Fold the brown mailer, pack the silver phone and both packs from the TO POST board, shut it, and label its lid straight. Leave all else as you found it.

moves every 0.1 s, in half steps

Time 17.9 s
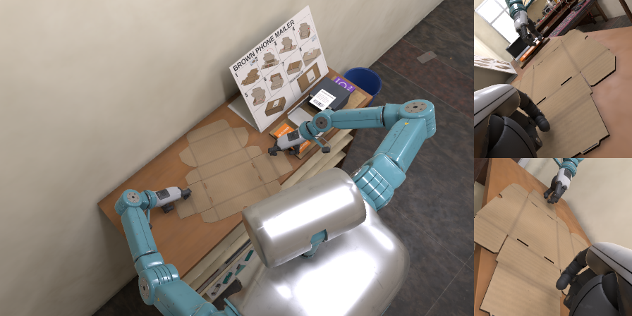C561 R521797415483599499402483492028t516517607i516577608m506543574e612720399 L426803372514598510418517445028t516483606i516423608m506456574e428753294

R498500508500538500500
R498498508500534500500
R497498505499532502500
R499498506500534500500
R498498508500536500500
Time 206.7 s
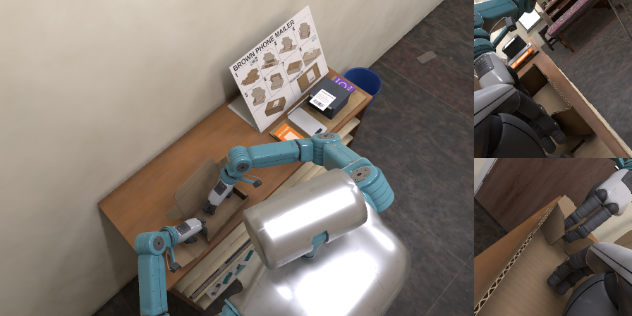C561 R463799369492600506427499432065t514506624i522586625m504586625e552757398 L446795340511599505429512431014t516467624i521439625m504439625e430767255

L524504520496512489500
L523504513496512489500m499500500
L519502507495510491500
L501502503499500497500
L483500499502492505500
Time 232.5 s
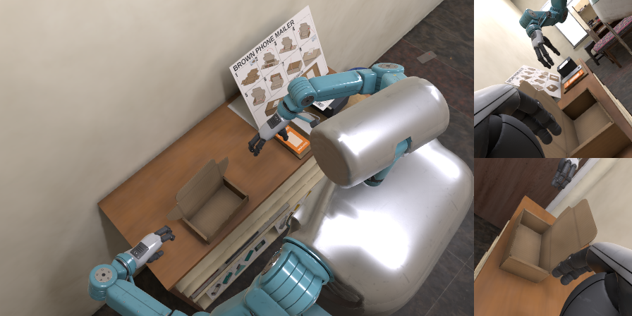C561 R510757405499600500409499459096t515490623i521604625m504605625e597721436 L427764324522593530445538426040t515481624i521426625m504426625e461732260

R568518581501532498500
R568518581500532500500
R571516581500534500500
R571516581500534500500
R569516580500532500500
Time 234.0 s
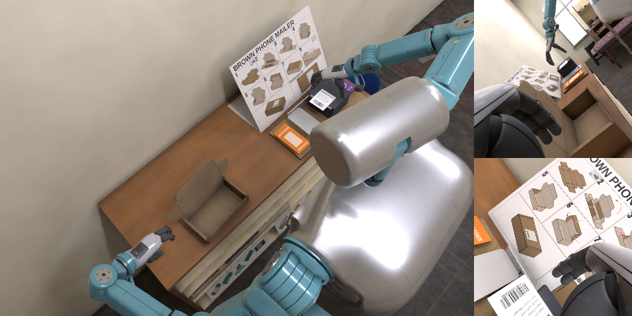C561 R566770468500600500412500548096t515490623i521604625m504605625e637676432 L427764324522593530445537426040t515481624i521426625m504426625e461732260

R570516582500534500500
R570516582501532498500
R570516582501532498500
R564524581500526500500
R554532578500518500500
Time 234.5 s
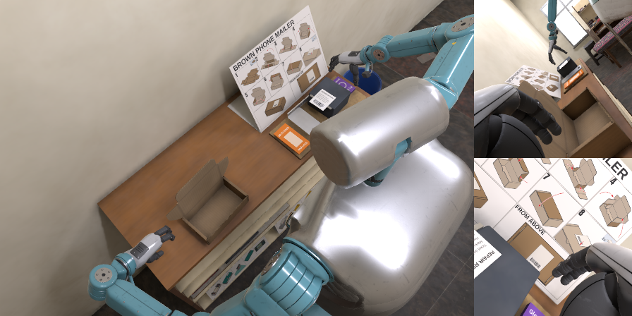C561 R584775489500600499428500570096t515490623i521604625m504605625e637678433 L427764324522593530445537426040t515481624i521426625m504426625e461732260

R533542551502510501500
R514548520
R503534502
R500514500501500498500
R500502500
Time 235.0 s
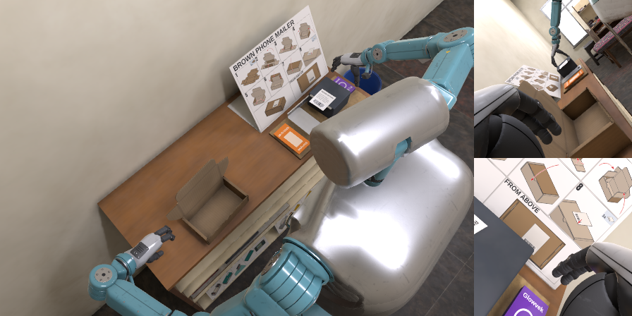C561 R587783494500600500430500572096t515490623i521604625m504605625e636689433 L427764324522593530445537426040t515481624i521426625m504426625e461732260

hold
hold
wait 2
R500498500
hold
hold
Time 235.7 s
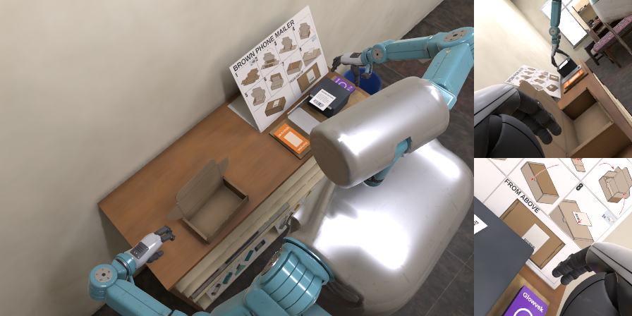C561 R587783494500600500430500572096t515490623i521604625m504605625e636688433 L427764324522593530445537426040t515481624i521426625m504426625e461732260

hold
R498516499
R498534499
R500546500
R501548498
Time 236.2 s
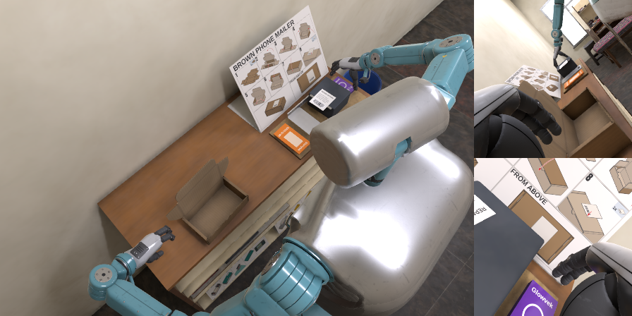C561 R587790494500600500430500572096t515490623i521604624m504605625e635694433 L427764324522593530445537425040t515481624i521426625m504426625e461732260

R501540498
R500526500
R502520501
R502518501
R500512500e494506503
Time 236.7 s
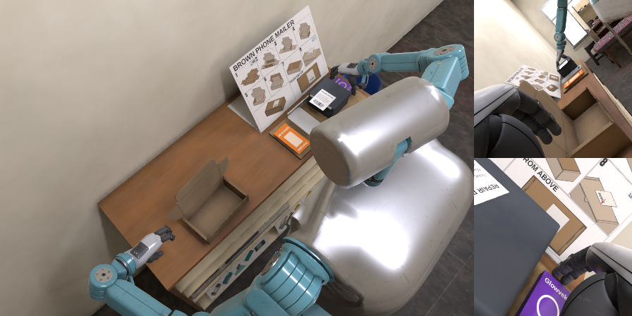C561 R587797493500600500430500572096t515490623i521604624m504605625e633702431 L427764324522593530445537426040t515481624i521426625m504426625e461732260

R500504500
hold
hold
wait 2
Rt500506501i500494501m500497500
Rt500508501i500492501m500491500
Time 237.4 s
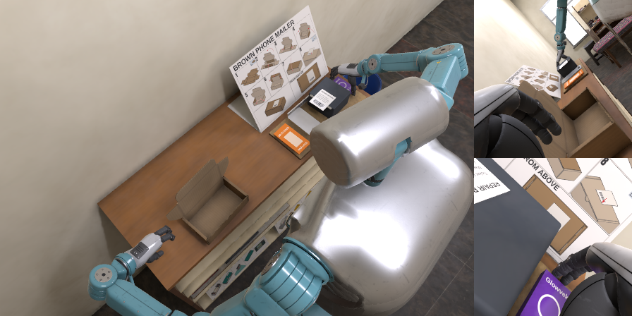C561 R587797493500600500430500572093t515493624i521600625m504603625e632701432 L427764324522593530445537426040t515481624i521426625m504426625e461732260

Rm500488500
Rt500501500i500499500m500495500
Rt500505501i500497500m500500501
Rt500516502i499492501m500498500
Rt501525502i499486502m500493500
Rt501527501i499483502m500491500
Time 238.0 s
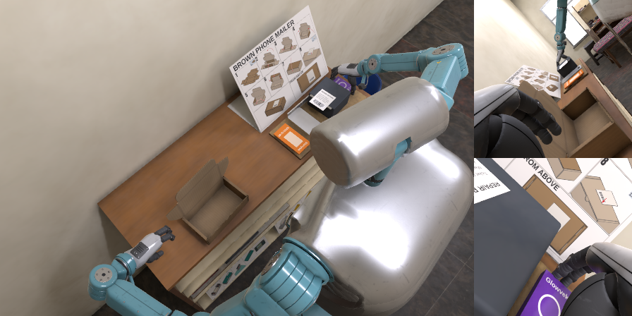C561 R587797493500600500430500572085t515497625i521597625m504597625e632701432 L427764324522593530445537426040t515481624i521426625m504426625e461732260

Rm500491500
Ri500483501m500491500
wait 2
R500488500
R500474500
R500456500
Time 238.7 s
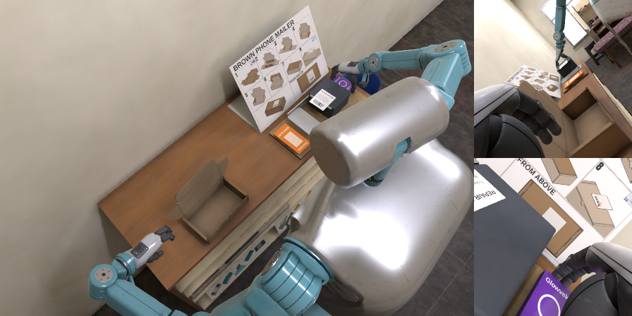C561 R587794493500600500430500572084t515498625i521596626m504597625e633699432 L427764324522593530445537426040t515481624i521426625m504426625e461732260

R500442500
R500428500
R498424496500498500500
R490428481500490500500
R481438461500482500500
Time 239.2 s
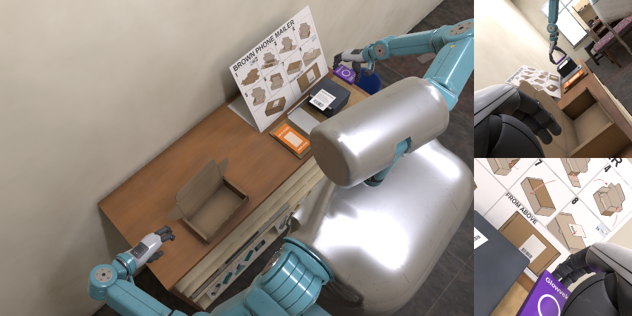C561 R586775491500600501427500568084t515498625i521596626m504597625e637682433 L427764324522593530445537426040t515481624i521426625m504426625e461732260

R461462443498478499500
R442484429497476501500
R430496422499476502500
R426500420499476502500
R426502420500476500500
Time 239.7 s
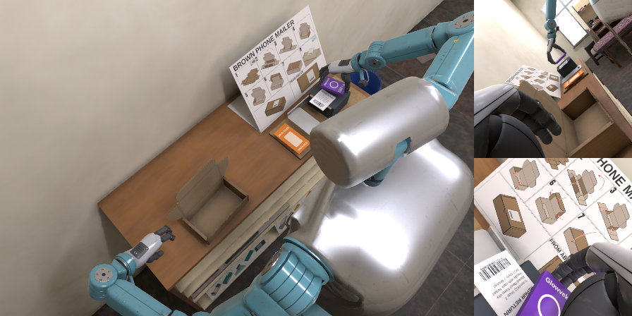C561 R570772472500600500414500551084t515498625i521596626m504597625e637675432 L427764324522593530445537425040t515481624i521426625m504426625e461732260

R424502419500476500500
R425502417500476500500
R425502417499476502500
R424502419499476502500
R424502419500476500500
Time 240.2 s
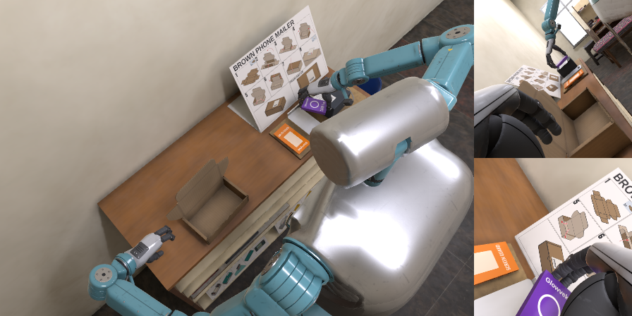C561 R550772451500600500405500531084t515498625i521596626m504597625e635687433 L427764324522593530445537425040t515481624i521426625m504426625e461732260

R425502417500476500500
R425502417500476500500
R426504420499474502500
R426502420499474502500
R424502419500476500500
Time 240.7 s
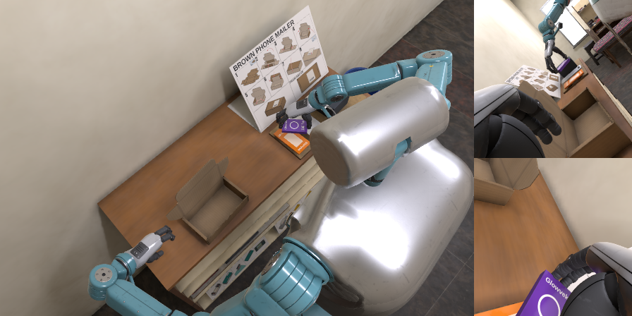C561 R530773429500600500400500509084t515498625i521596626m504597625e626708433 L427764324522593530445537425040t515481624i521426625m504426625e461732260

R424502419500476500500
R425502417500476500500
R427502418500476500500
R424502419500476500500
R426502420500476500500
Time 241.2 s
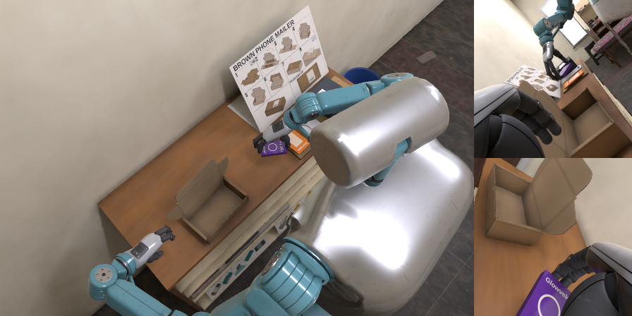C561 R510774408500600500401500487084t515498625i521596626m504597625e606726431 L427764324522593530445537425040t515481624i521426625m504426625e461732260

R434502427499472502500
R444504437499466502500
R449506445500462500500
R451506449500462500500
R451506449500462500500
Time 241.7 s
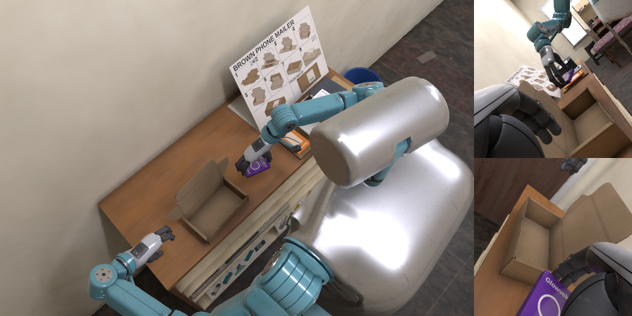C561 R495775392500600500410500456084t515498625i521596626m504597625e585732428 L427764324522593530445537425040t515481624i521426625m504426625e461732260

R450506446499462502500
R447508444499464502500
R439510442500470500500
R429512436500476500500
R423512430500480500500
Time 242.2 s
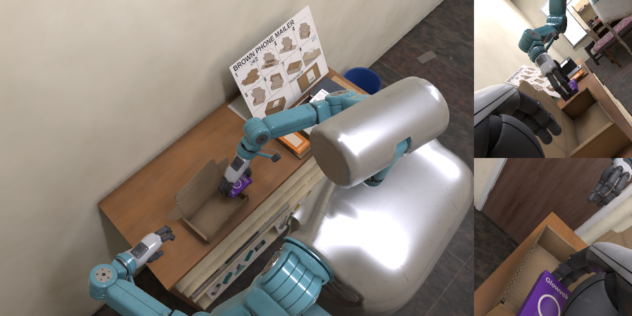C561 R478778376500600500426500432084t515498625i521596626m504597625e564732421 L427764324522593530445537425040t515481624i521426625m504426625e461732260

R419512428500484500500
R421512429499484502500
R435518441499488502500
R451522460
R474516480
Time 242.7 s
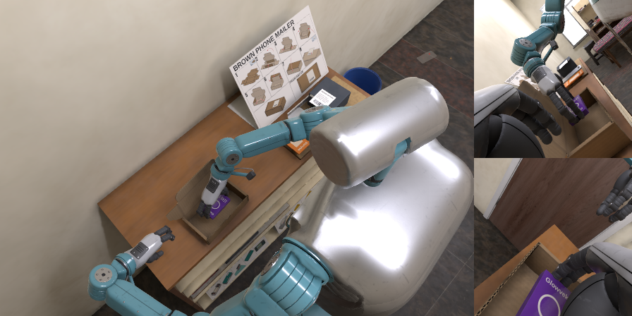C561 R461783362500600500434500425084t515498625i521596626m504597625e543730405 L426764324522593530445537425040t515481624i521426625m504426625e461732260

hold
hold
hold
R500500500
hold
R500502500
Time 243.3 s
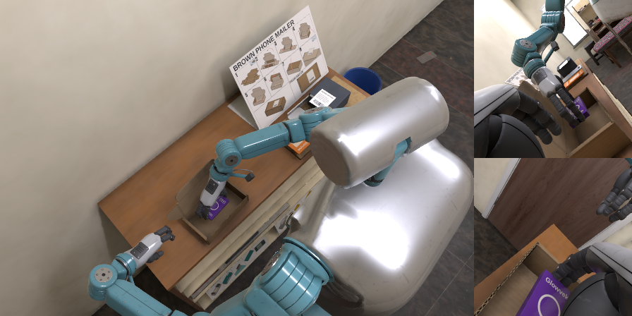C561 R461783361500600500433500425084t515498625i521596626m504597625e542730404 L427764324522593530445537426040t515481624i521426625m504426625e461732260

R500510500500498500500e496494500
R497522501e493492500
R497528501e494496499
R500528500e497500498
R500524500e498498496
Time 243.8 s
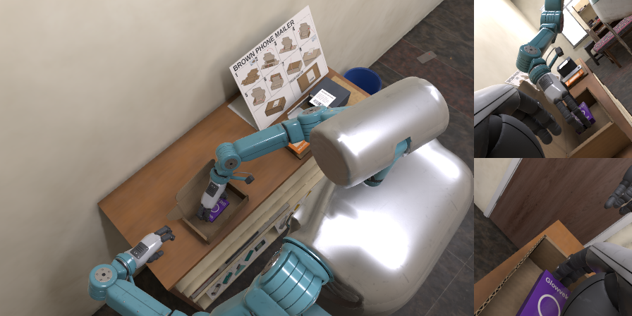C561 R461789361500600500434500425084t515498625i521596626m504597625e541729404 L427764324522593530445537426040t515481624i521426625m504426625e461732260

R500522500e497498498
R500522500e497498498
R500520500e495498497
R500520500e496496495
R500520500e496498495
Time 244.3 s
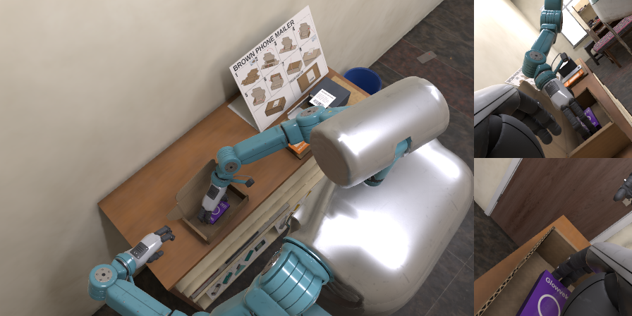C561 R461795361500600500434500425084t515498625i521596626m504597625e540728403 L427764324522593530445537425040t515481624i521426625m504426625e461732260

R500518500e495498497
R500518500e495498497
R500514500e495496497
R500512500e495496497
R500506500
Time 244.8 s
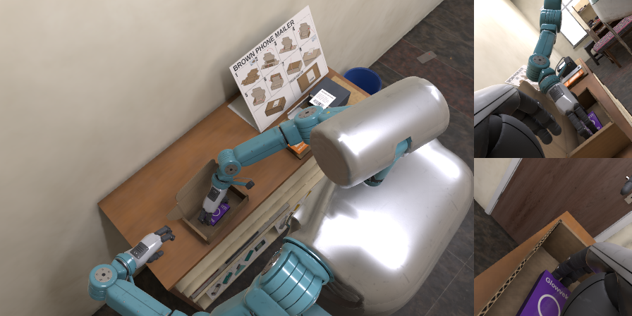C561 R461798361500600500434500425084t515498625i521596626m504597625e539727402 L427764324522593530445537426040t515481624i521426625m504426625e461732260

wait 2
Rt500514501i500491501m500495500
Rt500501500i500499500m500499500
Rt500499500i500501500m500501500
Rt500499500i500501500m500502500
Rt500499500i500502500m500502500
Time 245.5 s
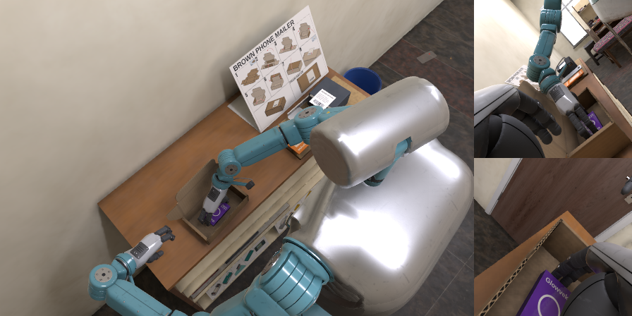C561 R461799361500600500434500425089t515495624i521598625m504599625e539727402 L427764324522593530445537426040t515481624i521426625m504426625e461732260

Rt500499500i500502500m500503500
Rt500494499i500506499m500506500
hold
hold
hold
Rm500501500
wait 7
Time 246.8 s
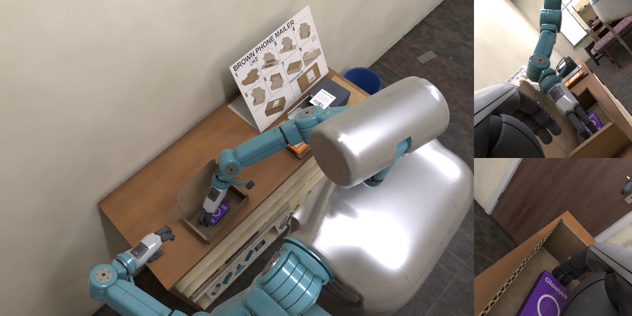C561 R461799362500600500434500425096t515488623i521604624m504605625e539727402 L427764324522593530445537426040t515481624i521426625m504426625e461732260

R500496500
R500490500
R500484500
R500484500
R500488500
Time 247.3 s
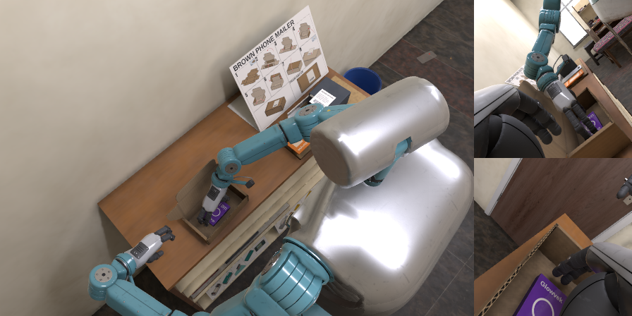C561 R461796361500600500434500425096t515488623i521604624m504605625e539727403 L427764324522593530445537426040t515481624i521426625m504426625e461732260

R500492500
R499486502
R499480502
R500474500
R501474498
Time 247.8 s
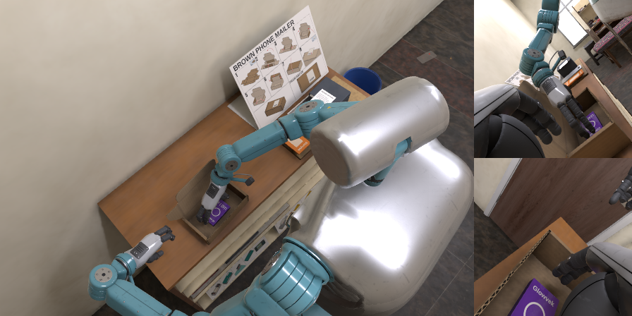C561 R461791361500600500434500425096t515488623i521604624m504605625e539725406 L427764324522593530445537426040t515481624i521426625m504426625e461732260

R500472500
R502468501
R509456505
R523446511t500506501i500494501m500498500
R548458533500502500500t500508501i500491501m500492500
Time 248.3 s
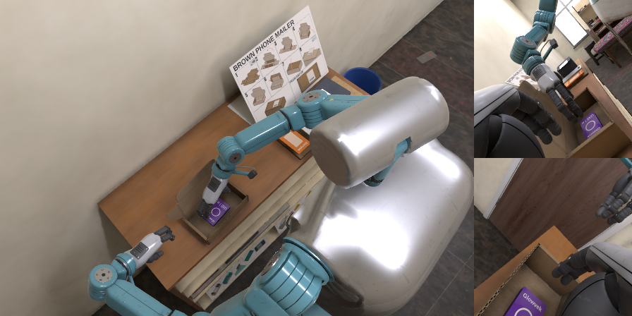C561 R464780363499600500434500425095t515492624i521601625m504604625e541722412 L426764324522593530445538426040t515481624i521426625m504426625e461732260

R568478554t500507501m500488500e562492573
R580490565t500506500i500494500m500495500
R582490566499502497500t500505500m500495500
R580490565t500507501i500495501m500498500
R580492565t500501500i500499500 L502504501499500502500t500497500i500502500m500503500
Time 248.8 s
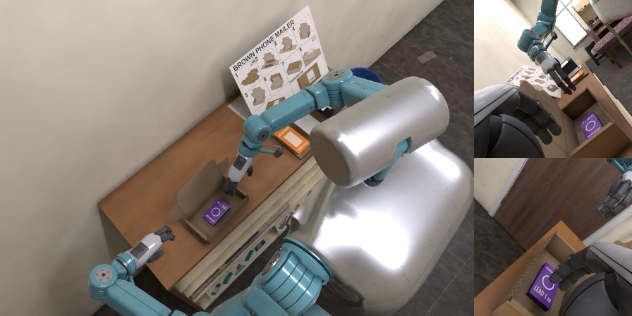C561 R485776380500600500432500426075t515502625i521591626m504594625e561720430 L427764324522593530445537426040t515481624i521426625m504426625e461732260

R577494570500502500500i500501500m500499500 L513524510491504508500m500501500
R572496574500504500500 L528546519480508514500t501488498i500507499m500504499
R569498577 L534556525476510518500t500499500i500500501m500501500
R569500577499502497500e580470530 L535554527477510519500t500494499i500504500m500503500
R569498577 L542542538481508517500t499504501i500500501m500501501
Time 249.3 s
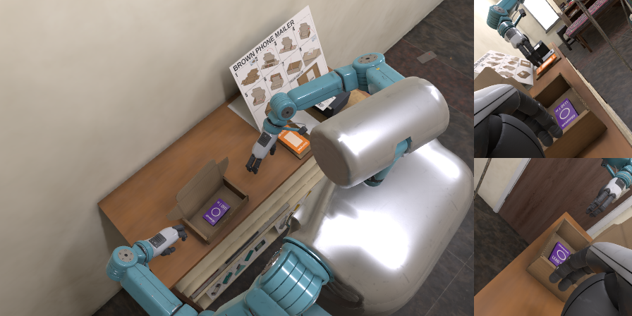C561 R504775400500600500431500428078t515501624i521593626m504593625e584715440 L434776329510599512436516425028t515473624i521430625m504430625e463734261

R569498577500502500500 L552528553484504512500
R569498577500504500500 L558516564487500511500i500499500
R569498577 L555510564490500510500t500501500
R569498577501502498500 L536506542494500506500
R568500579501502498500
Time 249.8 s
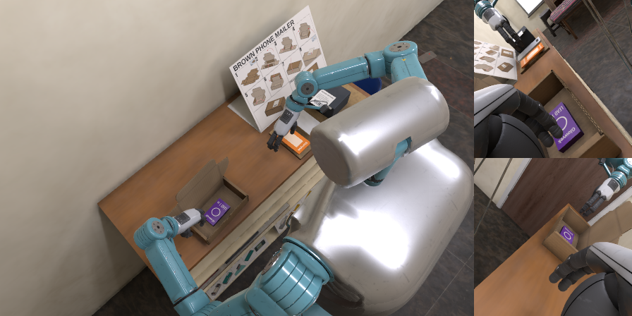C561 R523774420499600500429500430078t515501624i521593626m504593625e604707442 L446780342502600502434503425032t515476624i521430625m504430626e466739267

R561510579
R552524574500502500500
R531540546
R511548518 L499500502
R500534500
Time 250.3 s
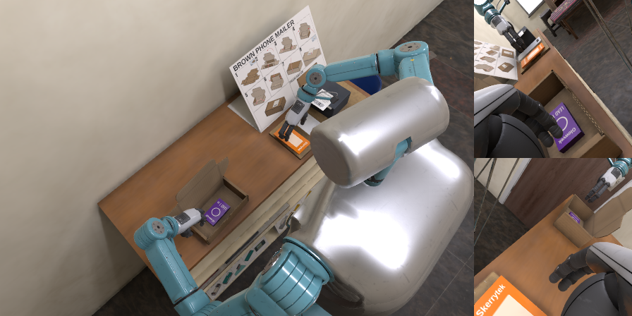C561 R532783432499600500428499430078t515500624i521593626m504593625e611706441 L446780342503600503434504425032t515476624i521430625m504430626e466739267

hold
hold
hold
R498514503e492500502 L500514500t500498500i500501500m500501500
R498530503 L500526500t501492499i500505499m500503499
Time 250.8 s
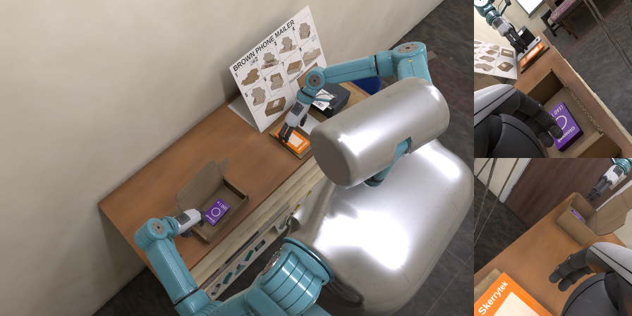C561 R532785432500600500428500430078t515500624i521593626m504593625e610707441 L445782342503600503434504425030t515475624i521431625m504430626e466739267

R499542502 L501532498t500498500i500502500m500501500
R500546500 L501532498t501492498i500505499m500504499
R500538500 L502532501t500502500i500500501m500501500
R500526500 L502530501i500499500
R500520500 L500518500
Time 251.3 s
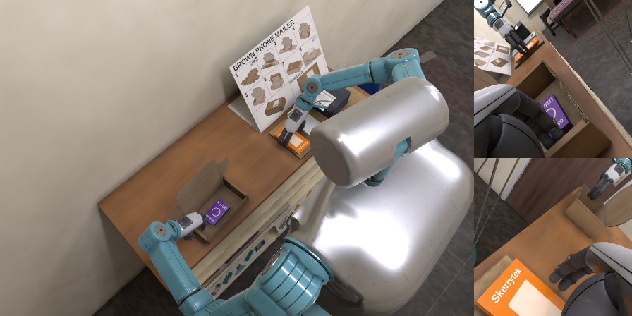C561 R532795433500600500428500430078t515500624i521593626m504593625e607712439 L446790342503600503434504425025t515473624i521433625m504433625e468741268

R500516500
R500510500
L500500500
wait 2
Rt500505500i500495500m500495500 Lt500496500i500504500m500505500
Rt500511500i500490500m500489500 Lt500490500i500510500m500510500
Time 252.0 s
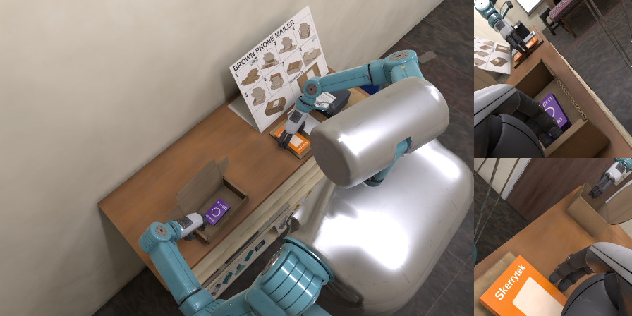C561 R532797432500600500428500430075t515502624i521592626m504592625e607713439 L446790342503600503434504425024t515473624i521433625m504434625e468741268

Rt500508500i500495500m500493500 Lt500497500i500502500m500501500
Rt500505500i500498500m500499500 Lt500501500i500501500m500501500
Rt501512500i500494500m500498499 Lt500498500i500504500m500503500
Rt501519499i499489500m500495499 Lt500497500i500504500
Ri499488500m500494499 Lt500496500i500504500
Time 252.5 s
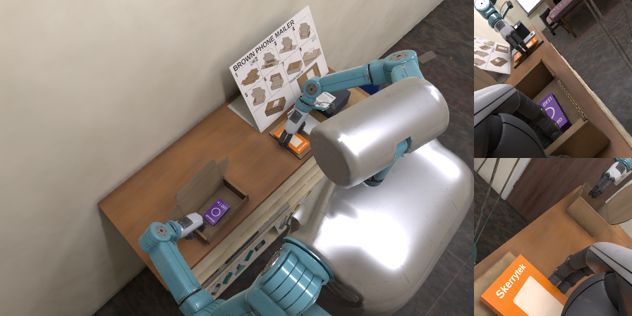C561 R532797432500600500428500430063t515509625i521586626m504587625e607713439 L446790342503600503434504425011t515467624i521441625m504441625e468741268

Rt501520498i499486499m500491499
Ri500486499 Lt501492498i500506498m500503499
Lt501486495i499510496m500505498
Rt500520498 Lt501486494m500505497
Lt501487496i499509497m500505498
Li500509497
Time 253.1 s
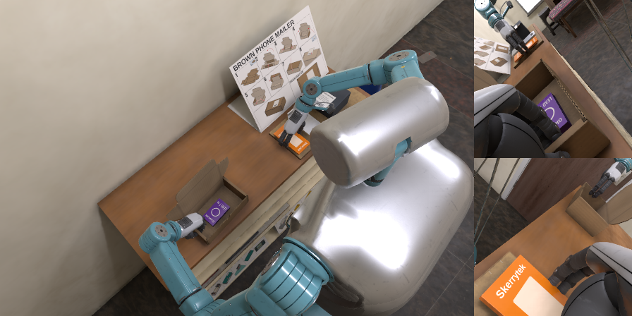C561 R532797432500600500428500430062t515509625i521585626m504586625e607713439 L446790342503600503434504425005t515463623i520444625m504443625e468741268

Lt501487496
Lt501488496
Lt501490496i500507497
Lt501492497i499506498m500504498
Lt501493498i499505499m500503499
hold
Lt501492498i500505498
hold
Lt500494498i500504498m501502499
Lt500495498i500503499
R500498500 Lt500496499i500502499
R500488500 Lt500498500i500501500m499501500
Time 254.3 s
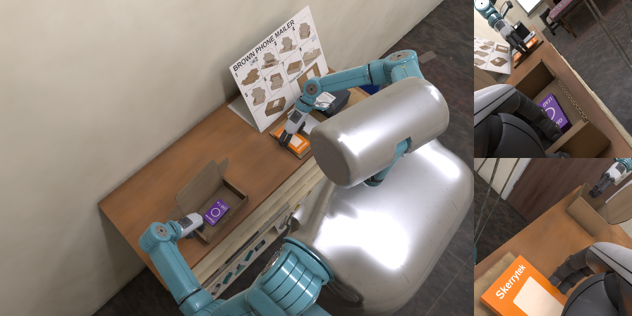C561 R532796432500600500428500430062t515509625i521585626m504586625e607713439 L446790342503600503434504425007t515465624i521443625m505443625e468741268

R500476500 Lt500501500i500499500m499500500
R499458502 Lt500501500i500499500m499499500
R498442499498502499500 L498500499t500502500i500498500m500498500
R495424485498512499500 L498498496508500493500t500502500i500498500m500497500
R488416470500524500500 L496498495518500485500t500503500i500497500m500496500
